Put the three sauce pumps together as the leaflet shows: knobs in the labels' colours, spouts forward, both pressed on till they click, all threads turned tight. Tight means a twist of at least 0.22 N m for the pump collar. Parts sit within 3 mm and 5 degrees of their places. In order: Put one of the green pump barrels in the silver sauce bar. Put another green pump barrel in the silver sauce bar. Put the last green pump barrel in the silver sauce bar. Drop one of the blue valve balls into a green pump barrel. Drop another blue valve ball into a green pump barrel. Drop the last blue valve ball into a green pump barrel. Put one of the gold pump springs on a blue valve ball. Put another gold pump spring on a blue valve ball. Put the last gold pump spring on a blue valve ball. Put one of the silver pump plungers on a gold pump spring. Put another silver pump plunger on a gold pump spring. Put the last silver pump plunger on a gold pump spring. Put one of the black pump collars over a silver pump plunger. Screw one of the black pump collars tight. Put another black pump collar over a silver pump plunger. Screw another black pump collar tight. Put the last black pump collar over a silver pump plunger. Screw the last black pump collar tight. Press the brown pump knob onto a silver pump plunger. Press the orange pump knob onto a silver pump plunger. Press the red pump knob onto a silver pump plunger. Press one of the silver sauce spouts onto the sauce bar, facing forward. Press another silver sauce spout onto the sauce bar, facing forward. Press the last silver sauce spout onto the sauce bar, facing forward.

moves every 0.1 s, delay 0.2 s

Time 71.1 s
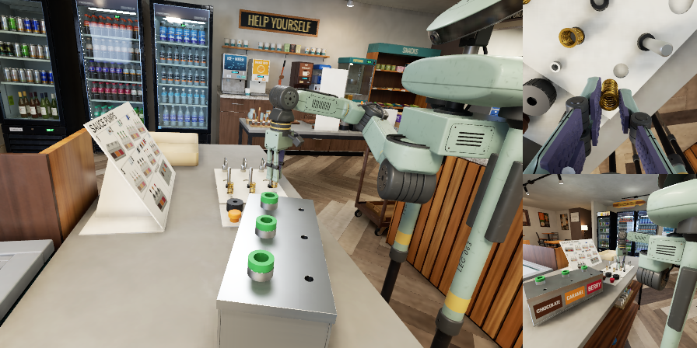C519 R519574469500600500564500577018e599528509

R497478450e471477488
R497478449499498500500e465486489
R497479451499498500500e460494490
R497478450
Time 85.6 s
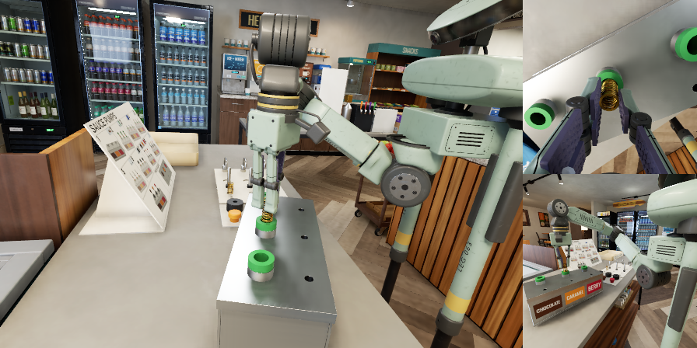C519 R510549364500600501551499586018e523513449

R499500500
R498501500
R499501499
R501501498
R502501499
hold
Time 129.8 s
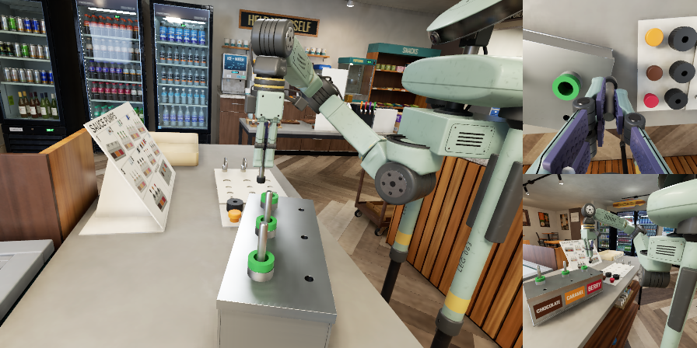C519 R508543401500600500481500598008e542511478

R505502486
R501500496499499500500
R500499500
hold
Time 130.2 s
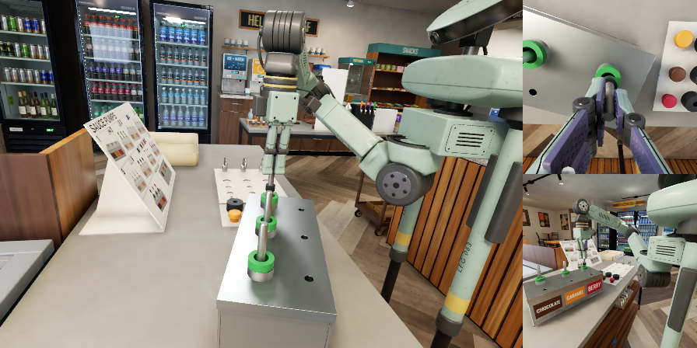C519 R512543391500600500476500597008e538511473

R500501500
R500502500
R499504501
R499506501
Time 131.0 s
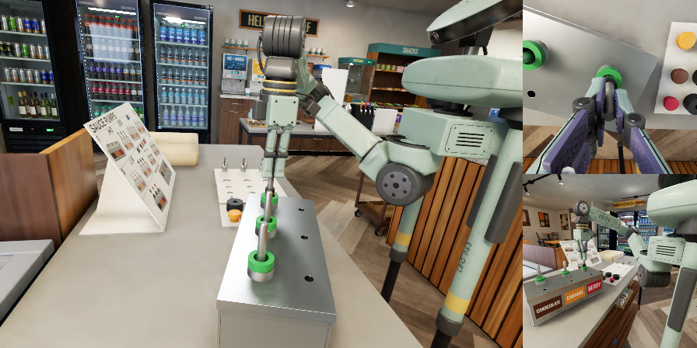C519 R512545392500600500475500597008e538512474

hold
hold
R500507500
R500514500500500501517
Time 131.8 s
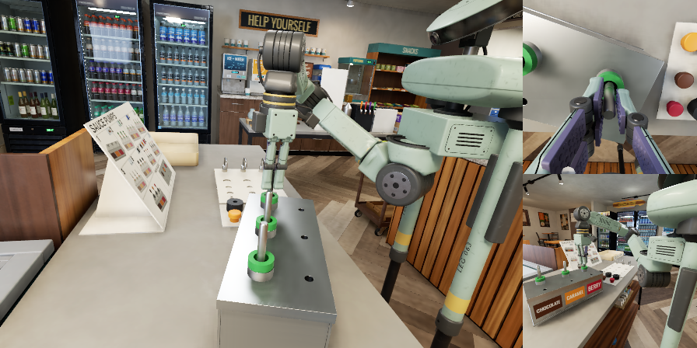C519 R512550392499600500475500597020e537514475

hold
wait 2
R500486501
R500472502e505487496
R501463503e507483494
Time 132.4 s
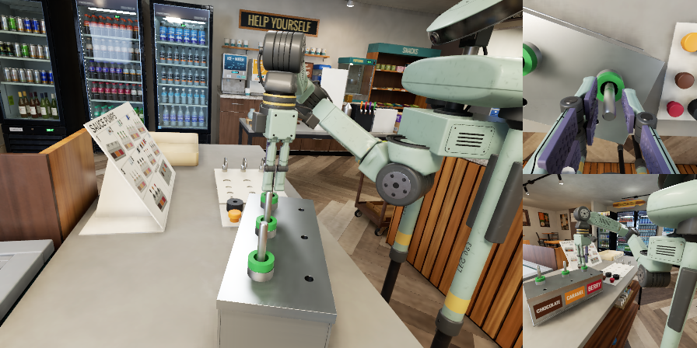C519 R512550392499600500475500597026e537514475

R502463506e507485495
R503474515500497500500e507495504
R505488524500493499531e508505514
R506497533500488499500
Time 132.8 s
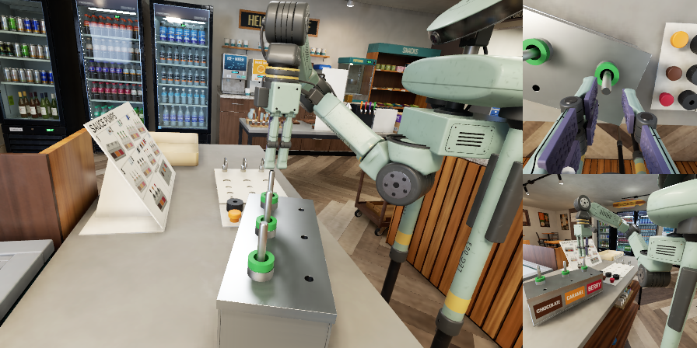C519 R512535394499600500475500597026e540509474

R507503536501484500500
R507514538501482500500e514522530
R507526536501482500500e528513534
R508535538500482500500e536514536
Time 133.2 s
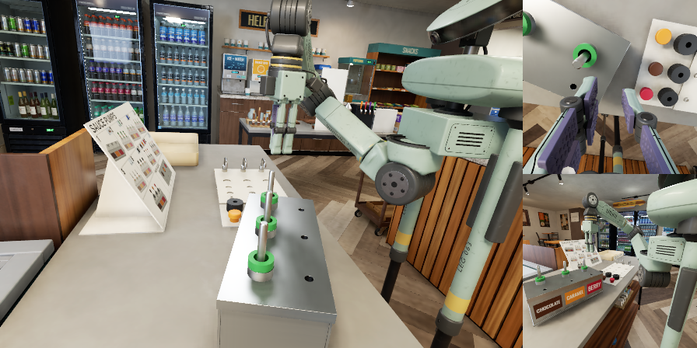C519 R515535407499600500457500590029e544516484

R509538540500481500500e541515536
R508539540501481499500e542515532
R508539541501481500500e544515529
R508538540500481500500e548512525
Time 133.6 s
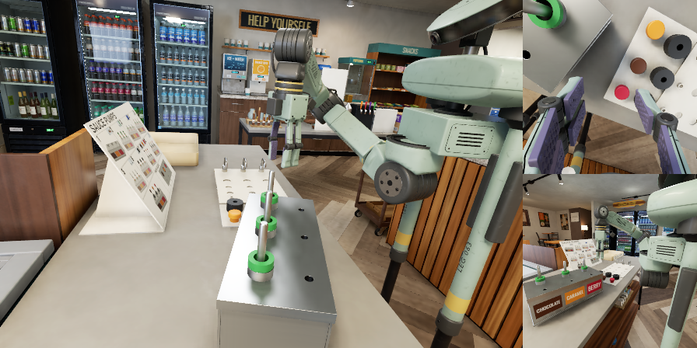C519 R519549424499600499434500575057e562523499

R508539540500481500500e547515522
R508539540501482500500e546513517
R507537537501483500500e542512513
R506529529500489500500e536505508
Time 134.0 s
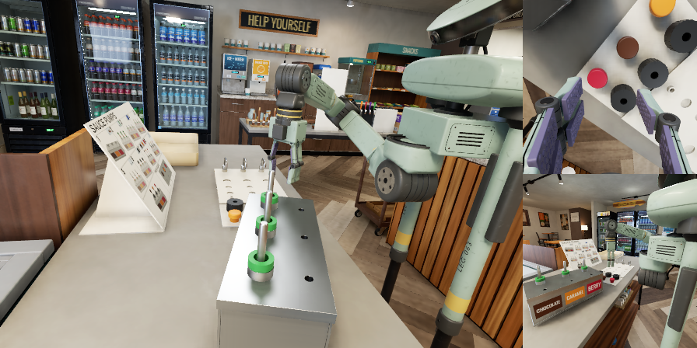C519 R523566440500600500416500555057e581529508

R504523520e525505505
R502512511
R501504503501500500500
R500500500
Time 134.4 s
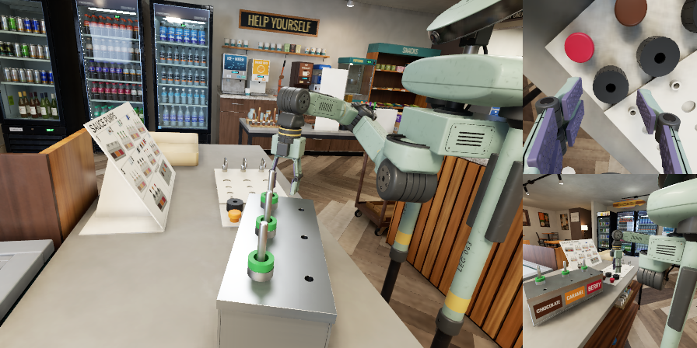C519 R525578451500600499410500544057e593532510

hold
R500501500
R500509500
R500519499
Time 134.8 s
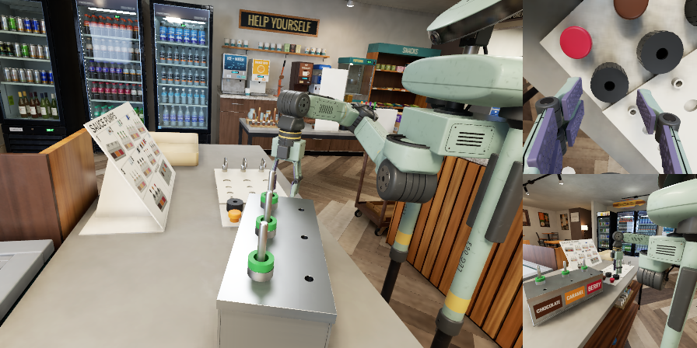C519 R525578452500600500410500543057e592532510

R500526499
R500527500e501511503
R500519500
R500510500
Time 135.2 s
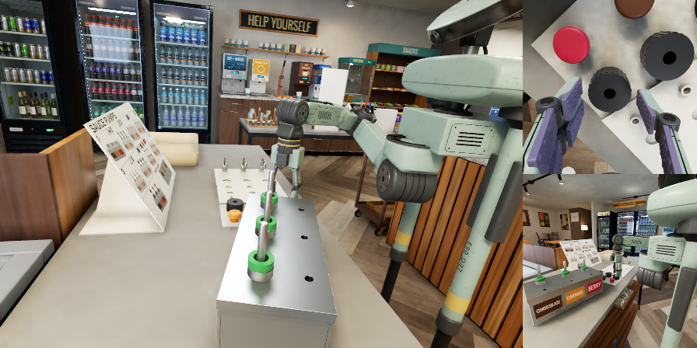C519 R525587451500600500410500543057e592536512

R500504500
hold
hold
R500500500500500500460
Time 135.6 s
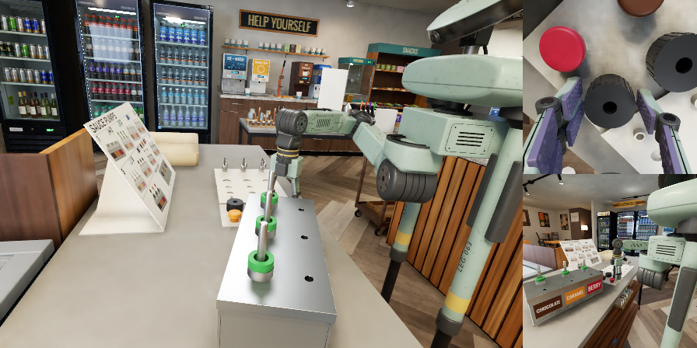C519 R525591452500600500410500543057e592537512

R500500500500500500460
R500500500500500500460
R500500500500500500460
R500500500500500500490
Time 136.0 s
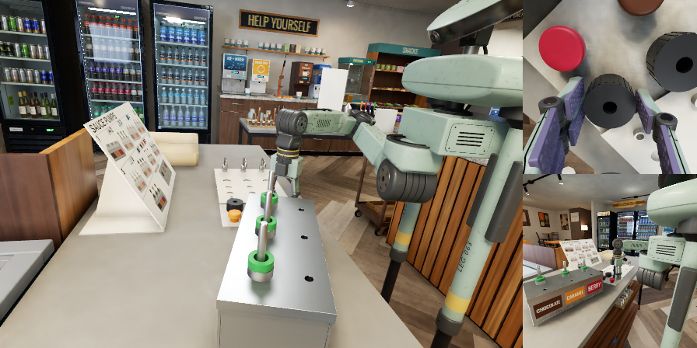C519 R525591452500600500410500543047e592537512

R500500500500500500490
R500500500500500500490
hold
R500499500
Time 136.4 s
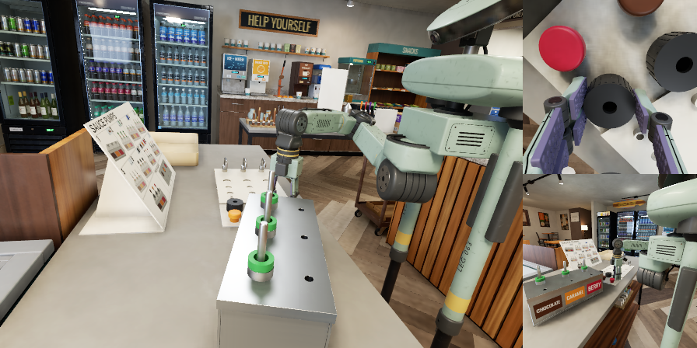C519 R525591452500600500410500543046e592537512

R500493500
R500487500
R500485500
R500486500
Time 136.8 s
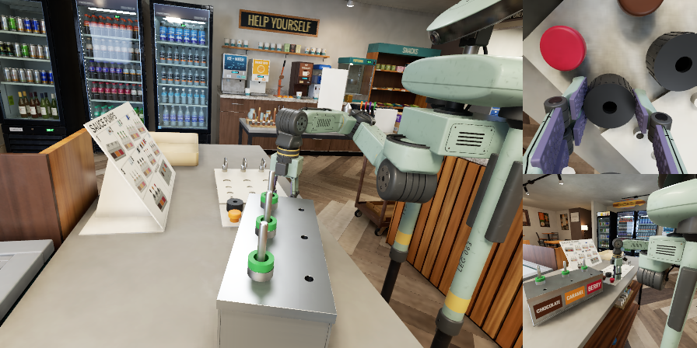C519 R525589452500600500410500543046e592536512

R500491500
hold
hold
hold
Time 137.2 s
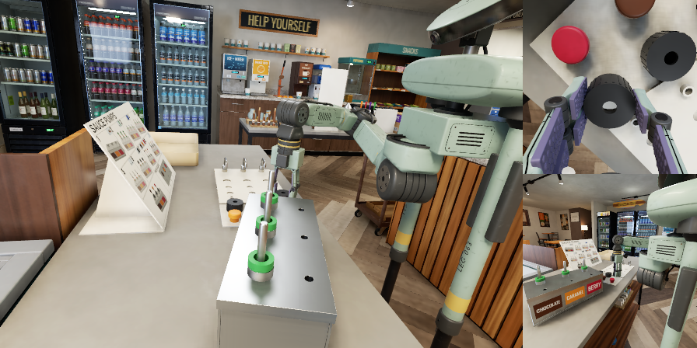C519 R525584452500600500410500543046e592535511

R499488492500499500500
R498476482500497500500e486481493
R498468470500492500500
R498465461500487500500
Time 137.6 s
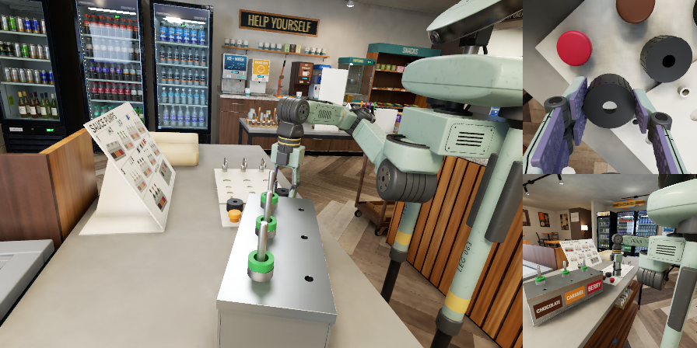C519 R525579448500600500409500542046e589531510

R497462457500483500500e462476483
R497462456499482500500e462476479
R497463456499482499500e462476476
R497463456500482499500e463477474
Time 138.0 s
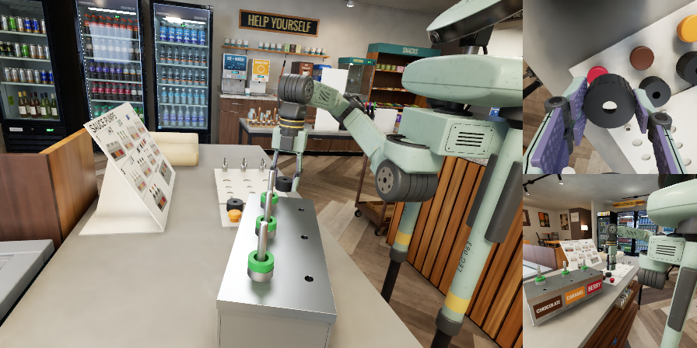C519 R523564431499600501402499521046e574521503

R497463456500483500500e465477470
R497463456500482500500e464481468
R497464456499482500500e456492466
R496466454499481500500e456493462
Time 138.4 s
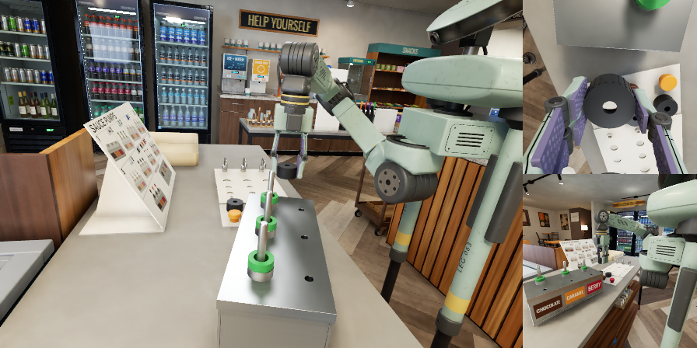C519 R522548412500600501400500495046e558511491

R496477454500481500500e463491460
R496488452500481500500e469490459
R496496451500481501500e465501458
R496500452499480501500e462510456
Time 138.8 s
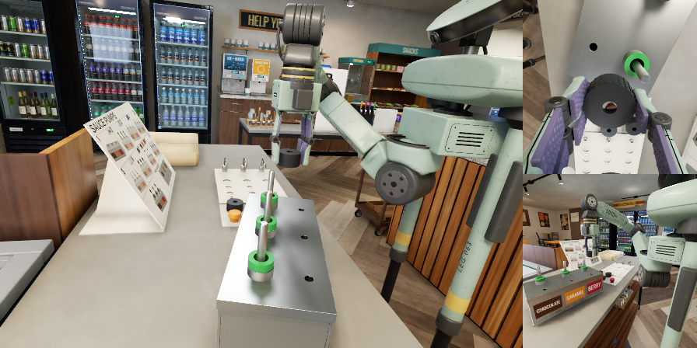C519 R520537393500600501405501467046e541507474

R496501451499480500500
R496501451499480500500
R497500451500480500500e481500454
R497501452499480501500e485499454
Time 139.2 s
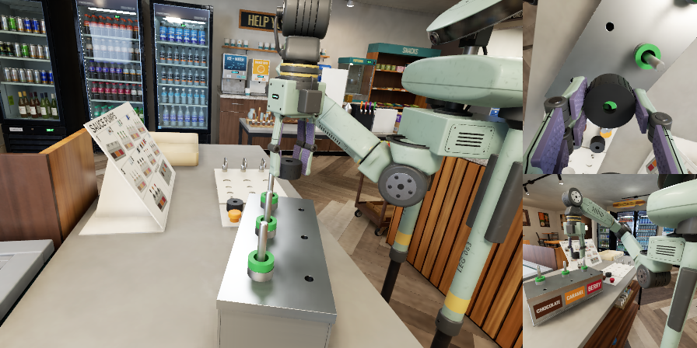C519 R518537372500600501419501442046e527510455

R496501451499480501500e488501454
R496501452499481500500e490503453
R496501451500481500500e493503451
R496501452499482501500e496503453
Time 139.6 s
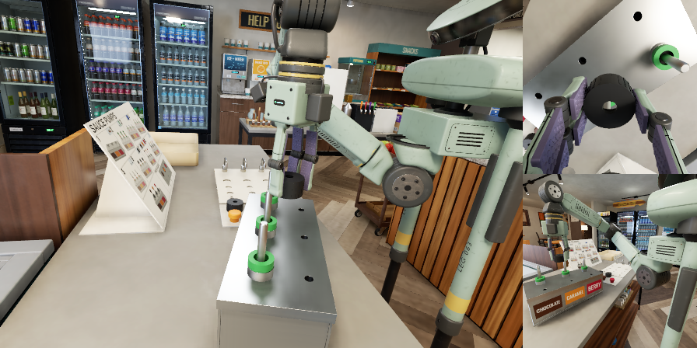C519 R516537352500600501439501421046e521510435

R496503460499487501500e498504462
R497505471499492501500e499504473
R498504485e500502487
R499502495
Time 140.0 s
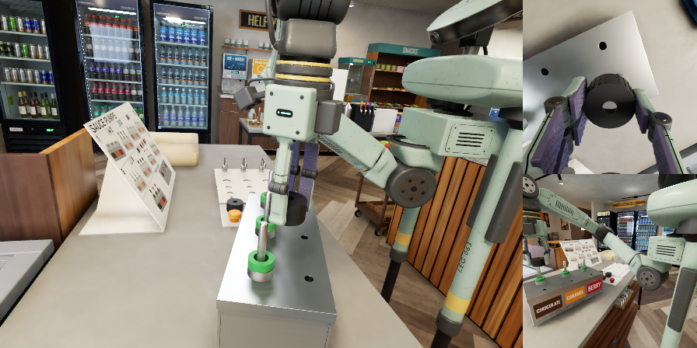C519 R514538335500600501456501410046e520512418

hold
hold
hold
R492500503500500499500
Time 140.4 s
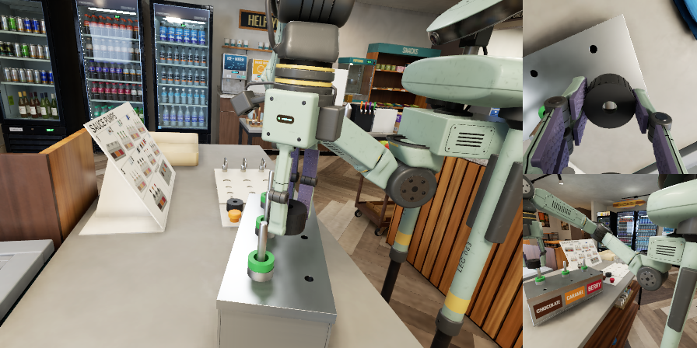C519 R514539333499600500457500410046e520512417

R486500507
R483501509
R485502508
R491510505500500500500
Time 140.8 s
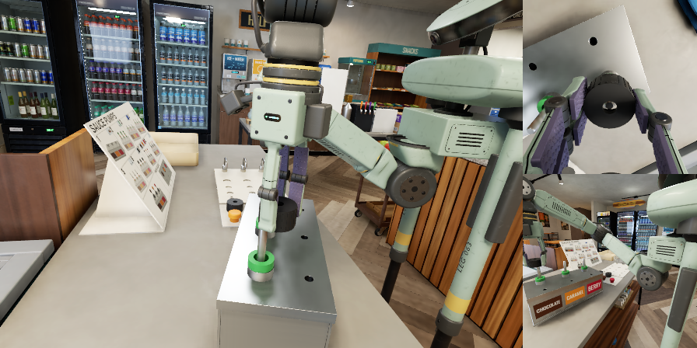C519 R510539336500600500457500410046e519513418

R497519502e496507507
R499519500e496506506
R500514500e497505504
R500512500e497506504
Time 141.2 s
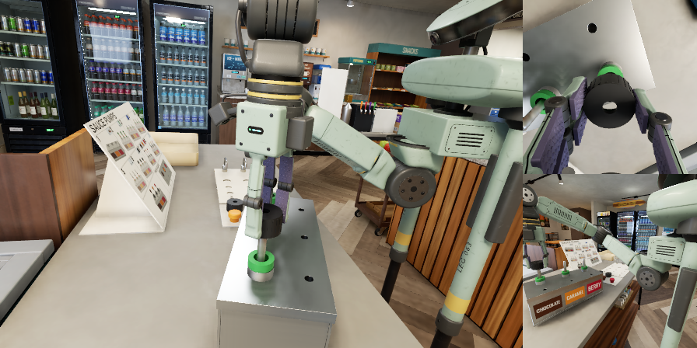C519 R507545337500600500457500410046e517516421

R500515500e497507504
R500516500
R500516500
R500512500
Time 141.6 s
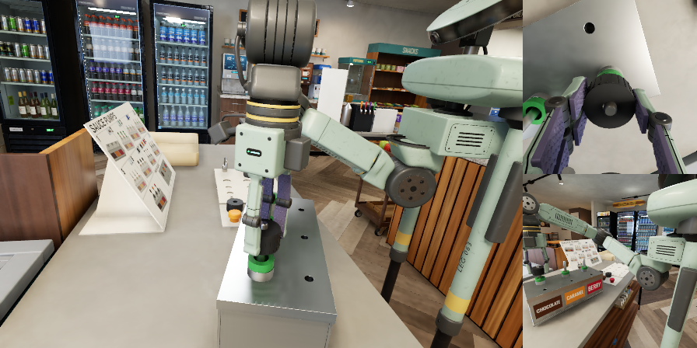C519 R507551337500600500457500410046e516519422

R500509500
R501505500
hold
hold
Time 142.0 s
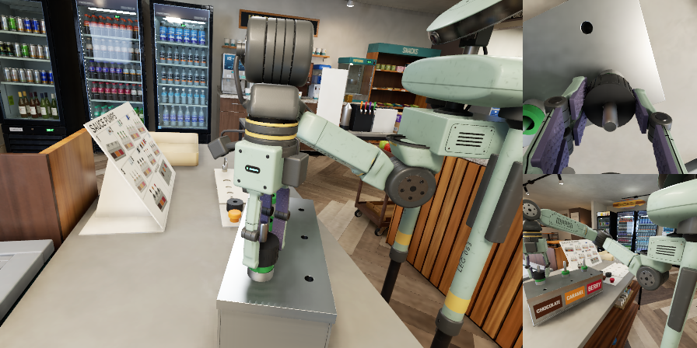C519 R507554337500600499456499410046e515521423

R500502500
R500500500
R499500499
R499501499
hold
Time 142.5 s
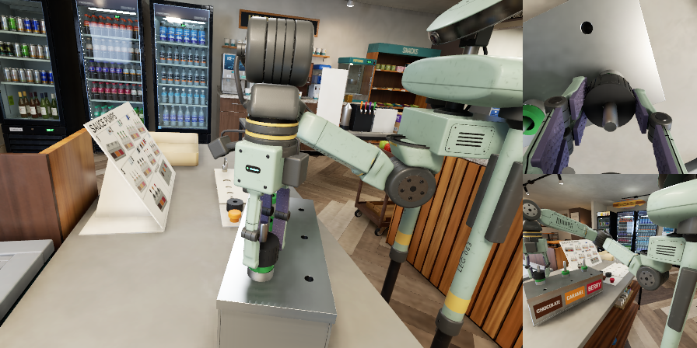C519 R507554337500600500457500410046e515521423

R501502499
hold
R502502499
R502501501
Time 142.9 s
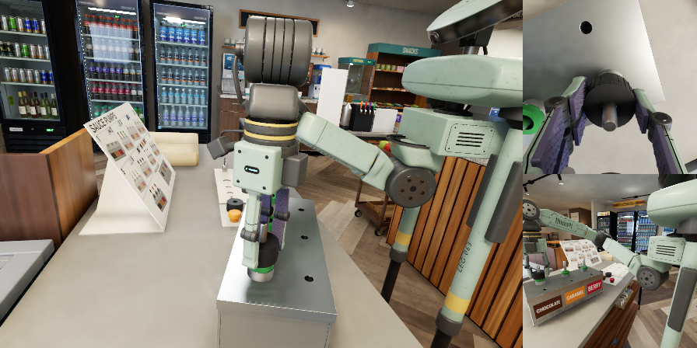C519 R507554337500600500457500410046e515521422

hold
R500501502
R499500502
R498500501
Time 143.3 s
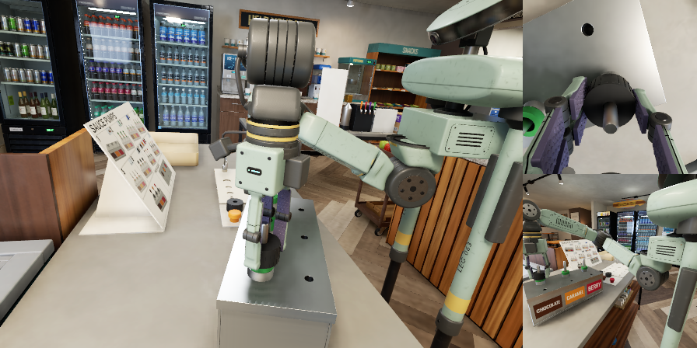C519 R508554337500600500457500410046e515521423

R498500500
R498500500
R498500499
R500500500
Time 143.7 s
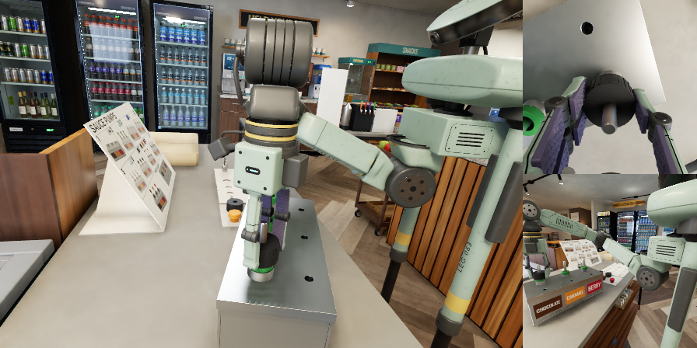C519 R507554337501600500457500410046e515521423

hold
R501501500
R500502500
hold
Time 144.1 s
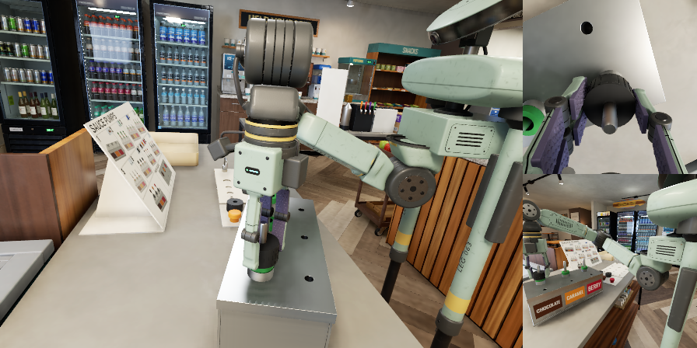C519 R507554337500600500457500410046e515521423

hold
hold
R500504500e501498502
R500507500
R500508500
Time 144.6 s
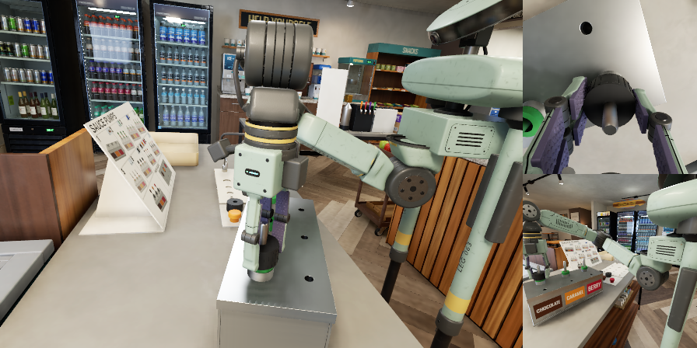C519 R507556337500600500457500410046e515521423

R500508500500504500500
R500505500500522500500
R500505500501543499500e504490503
R499505500501554499500e507484503
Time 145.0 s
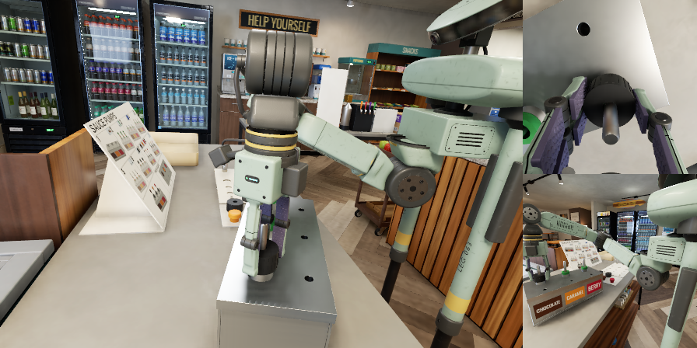C519 R508557337500600499446499416046e515521424

R499503501500556500500e504491503
R499503501501556500500e501499501
R499503501501556499500
R499503501501557499500e499501500
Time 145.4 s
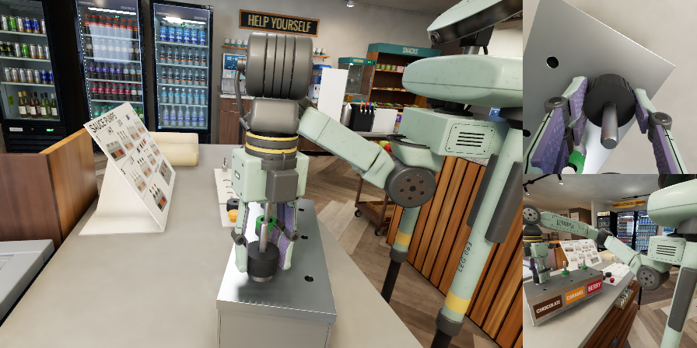C519 R508558337500600499401500488046e517517425

R499503501501557499500
R499503501501556499500e498504499
R499503501501556499500
R498503501500556499500e498504500
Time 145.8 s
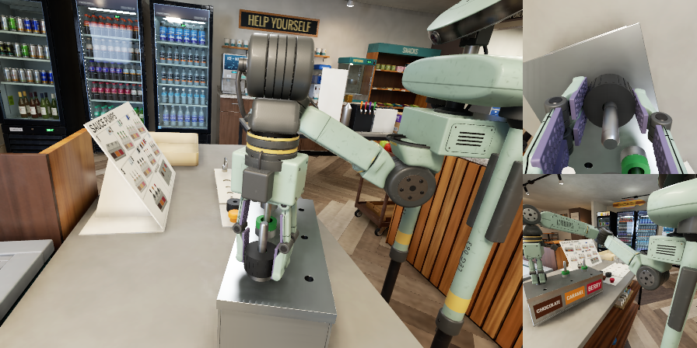C519 R508558337500600500417500556046e517517425

R498503501500556499500
R498503501500557499500e498505500
R498503501500556499500
R498503501500556499500e498504501
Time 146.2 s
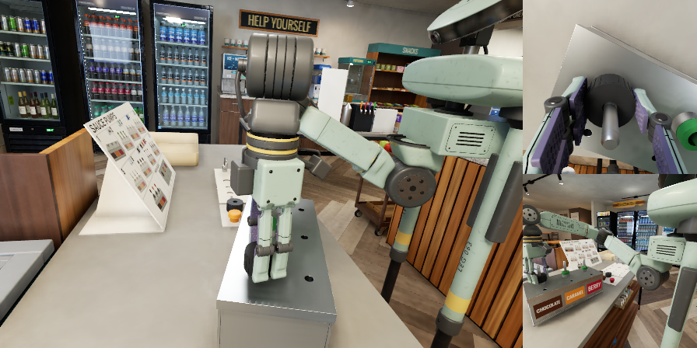C519 R508558337500600500483500599046e517517425

R498503501500557500500
R498503501501556500500e501498501
R498503501501556500500e499502500
R498503501501557500500
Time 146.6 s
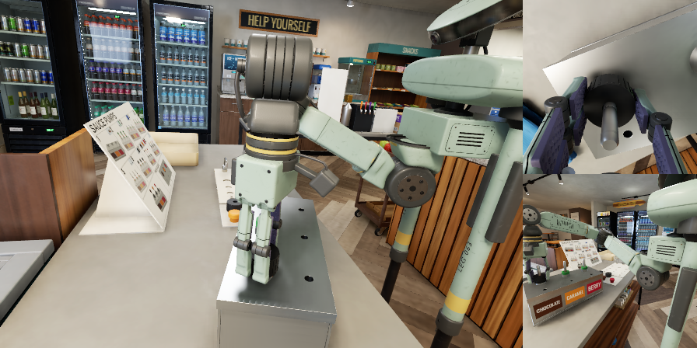C519 R508558337500600499559500581046e517516425

R498503501501552500500
R498503501501533499500
R498502501501514499500
hold
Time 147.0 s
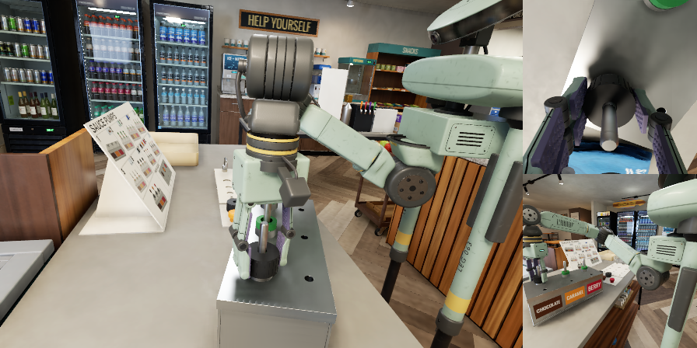C519 R508558337500600499597500526046e518514425

hold
R498502501500501499510
hold
hold
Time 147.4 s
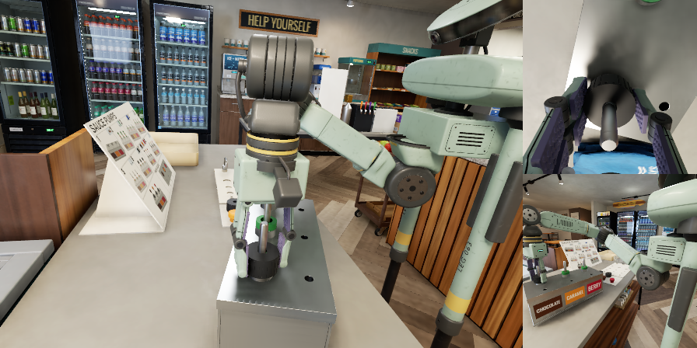C519 R508558337500600499597500523047e518514425

hold
R501500500501496500500
R500500500500477501500
R500500500500456500500e494512498
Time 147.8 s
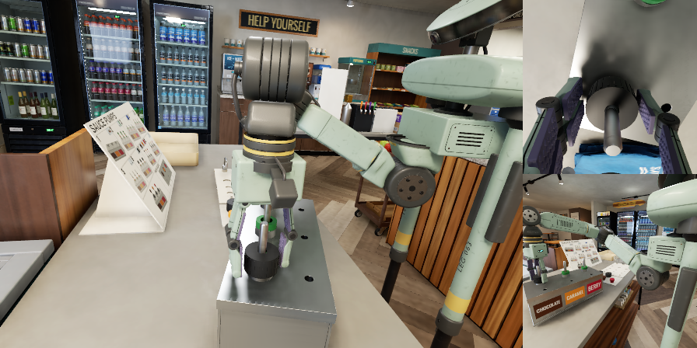C519 R507559337501600500597499524056e518515425

R500500500500445500500
R500500500500443500500e493516497
R500501500499442500500
R500501500500444500500e495514497
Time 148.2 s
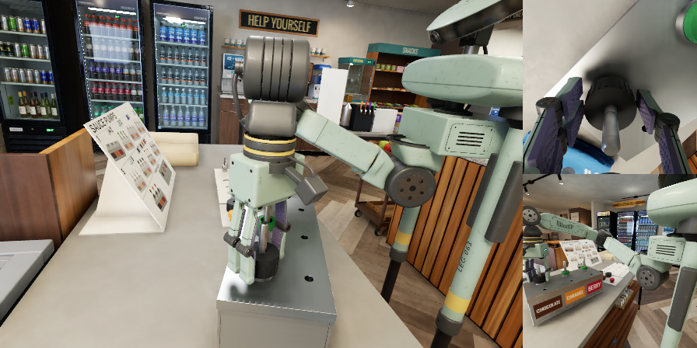C519 R507559337501600500556500583056e515521424

R500500500500444501500
R500500500500442501500e497509497
R500500500500442500500e500500500
R500500500500444500500
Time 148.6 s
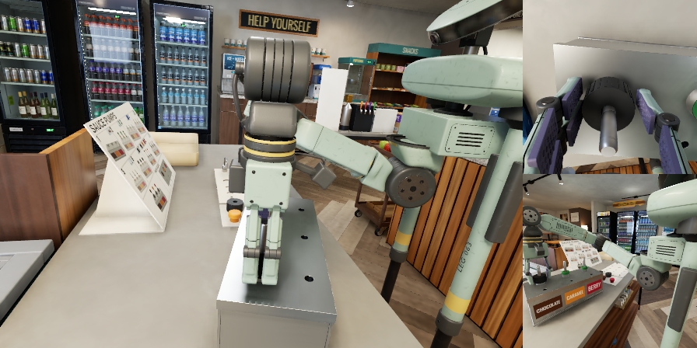C519 R507559337500600500477500597056e513526423

R500500500499444500500e500500500
R500501500499443500500e501497502
R500499500500443501500
R501500500500443500500e500499499
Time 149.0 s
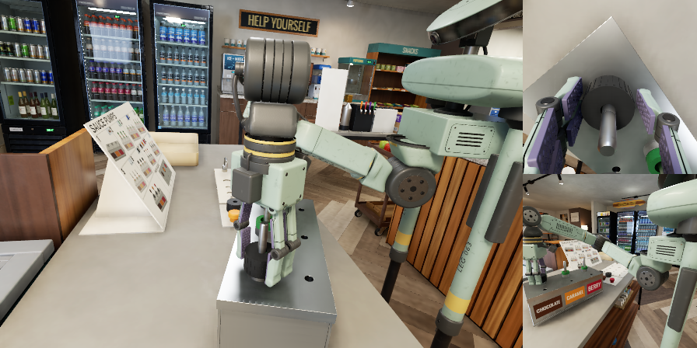C519 R507559337501600499413501549056e513526423

R500501500500443500500e500499500
R499499501499444500500e500500501
R500500500499443500500e501498501
R500500499500443501500e500500499
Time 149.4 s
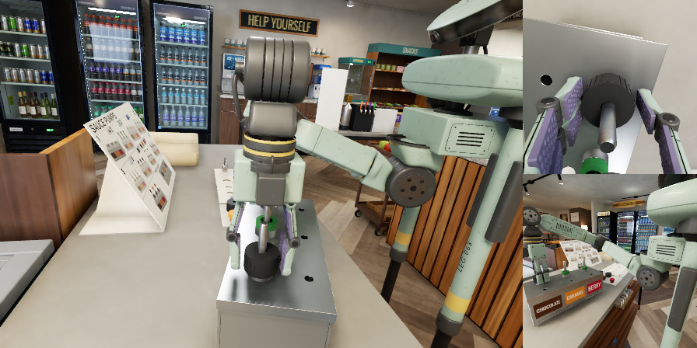C519 R507559337501600500405501470056e513527423

R501500499500442501500e501497500
R500501500500443500500e500500500
R499500501499443500500e499502500
R500500500499442500500e500499501
